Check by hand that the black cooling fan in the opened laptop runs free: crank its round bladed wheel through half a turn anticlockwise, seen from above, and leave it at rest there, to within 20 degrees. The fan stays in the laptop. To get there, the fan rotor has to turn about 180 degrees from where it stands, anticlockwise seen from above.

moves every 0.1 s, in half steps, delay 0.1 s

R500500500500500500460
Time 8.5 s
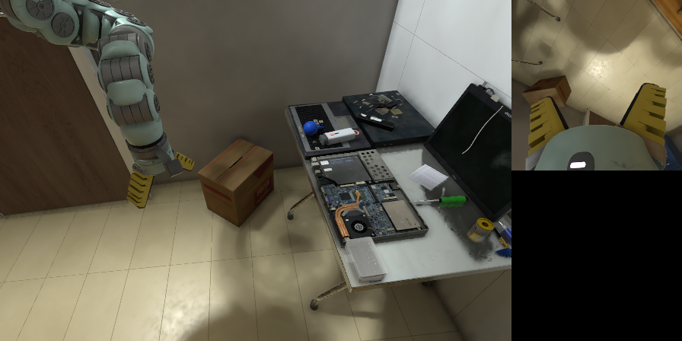C544 R447608353499600501439500421087e438550392

R514494502499500498460e498504501
R539484507498500492460e496508502
R569472513500500487500e505504502
R589464516500500482460e520492504
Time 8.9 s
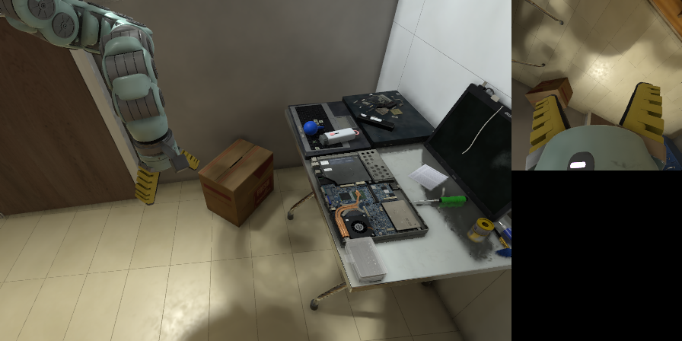C544 R450607354501600500439501421082e438551392

R600458517499502480460
R601458519501502479460
R601458519501502479460e534484501
R600458517499500480460e533488499
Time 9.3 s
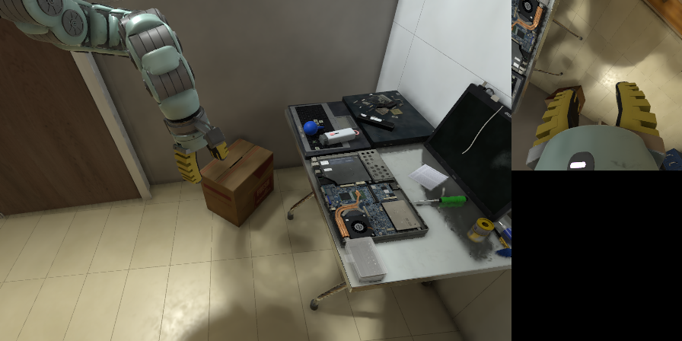C544 R469599357514599500439509421051e444547393

R600458517499500480460e536482500
R601458519500500478466e534486496
R600458517498502479500e536486496
R599458515498502479500e537486493
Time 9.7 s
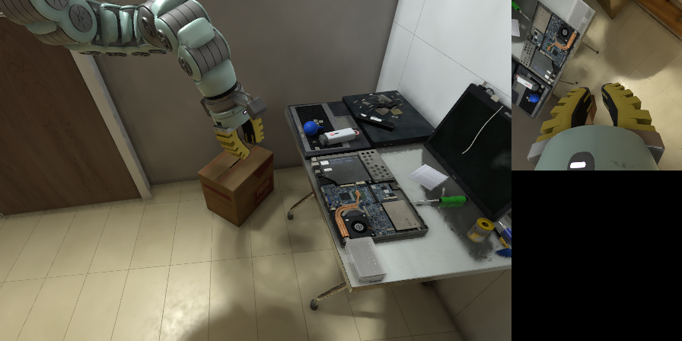C544 R493589362529596499441518422012e451544393

R602456516498502479500e540490487
R600458517499502480500
R599458515499500480500
R600456517500500478500
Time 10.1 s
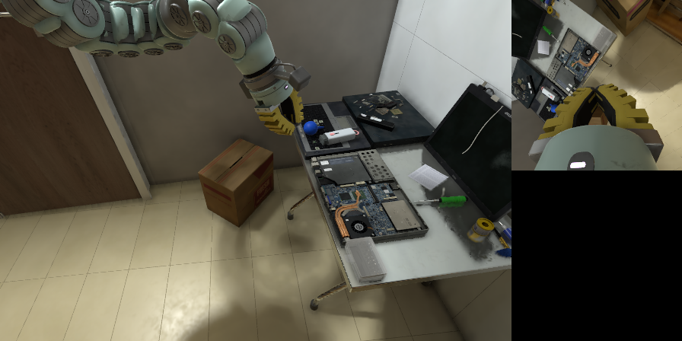C544 R514581365542591498442525422000e459542391

R600454517500500478500e540488473
R600456517500502478500
R601456515498502479500
R602458516498500479500
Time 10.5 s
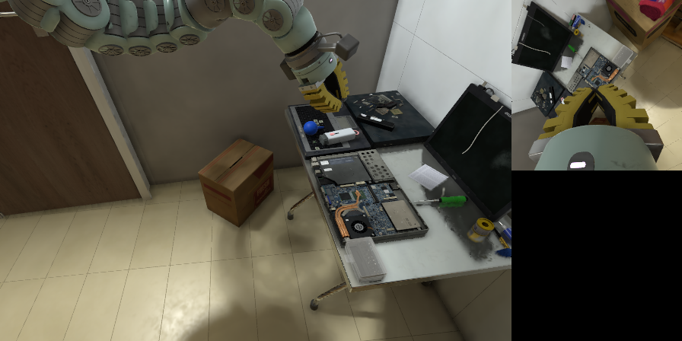C544 R532573369553585497445532422000e468538386

R600458517498500479500
R596458517500500478500e553468458
R586462515502500481500e548468467
R569470513501500484500
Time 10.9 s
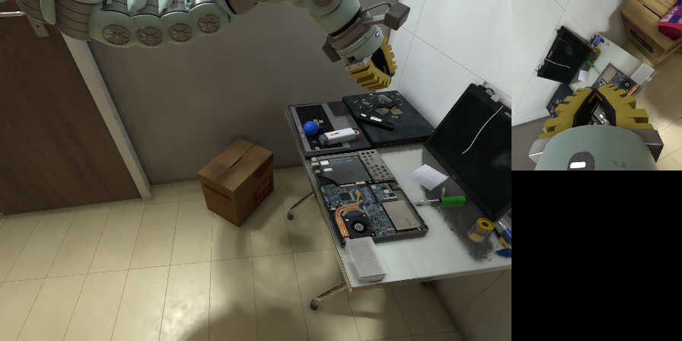C544 R555564373565576496450539422000e479532377

R544478507
R518490505
R504498500501500497500
R500502500
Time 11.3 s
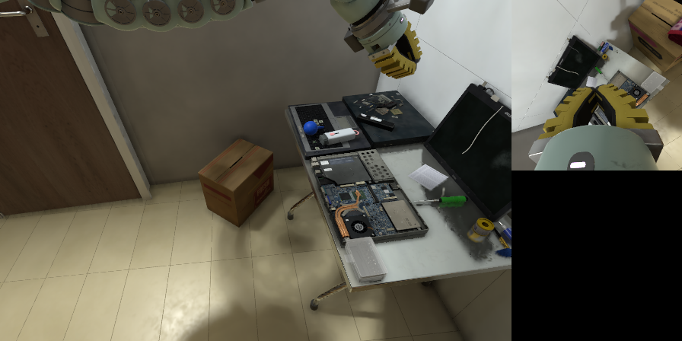C544 R563560374569572496452541423000e486526374

hold
R500500500
R500506500
R500512500e500514500
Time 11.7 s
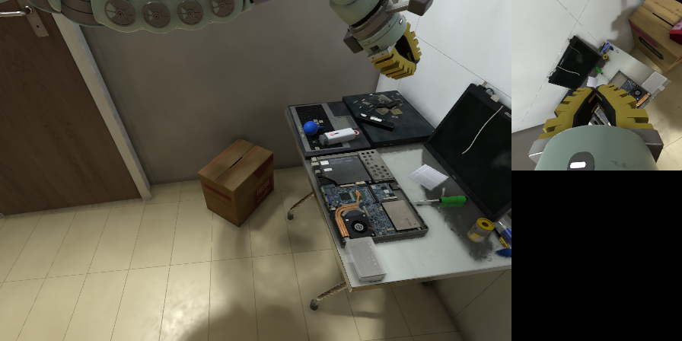C544 R563560374570572496452542423000e485526374

R500520500e500522500
R500528500e500528500
R502532499e500532500
R500540500e500540500
